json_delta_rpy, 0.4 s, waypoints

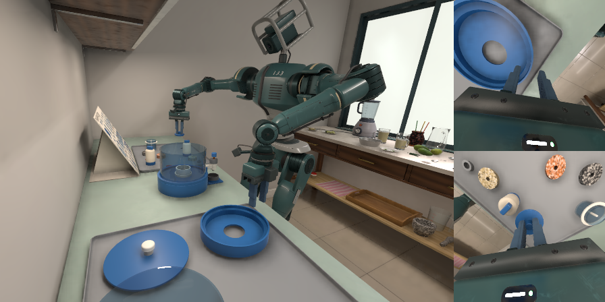R 370 -411 137, 0 0 -100, 81 -58 0, 15. L 476 341 85, 0 0 -100, -100 -8 0, 36. Base. Camera 920 743 407, -59 -75 -28, -79 60 6

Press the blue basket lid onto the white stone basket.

{"right": {"position": {"x": 58.0, "y": 132.3, "z": 32.6}, "rotation": {"roll": 0.0, "pitch": 0.2, "yaw": -0.5}, "grip": 0.00}, "left": {"position": {"x": 0.3, "y": 0.0, "z": -0.2}}}
